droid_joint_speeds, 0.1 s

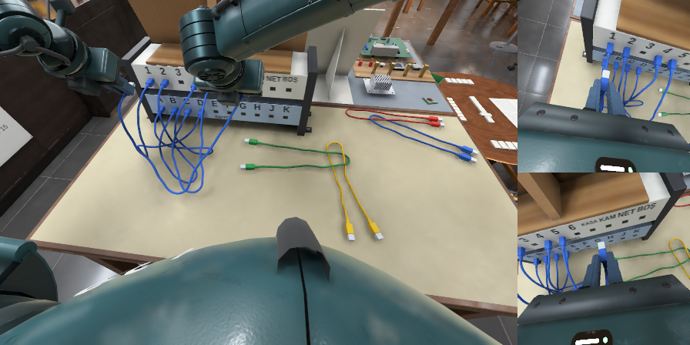R joints 123 -11 -119 87 80 -63 103, 521 109 196, 70 -1 -72, 0 -100 1, 13. L joints 118 78 -113 115 -107 62 -137, 505 368 191, 60 1 -80, 1 -100 0, 13. Torso joints 343. Base. Head 8 52. Camera 104 11 464, 61 9 -79, 14 -99 0

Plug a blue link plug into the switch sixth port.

[-0.86, -0.32, 0.34, -0.82, -0.59, -0.36, -0.30, 1.00, 0.00, 0.01, 0.00, 0.01, -0.01, -0.01, 0.00, 1.00, 0.003, 0.000, 0.000, 0.00, 0.00, 0.00]
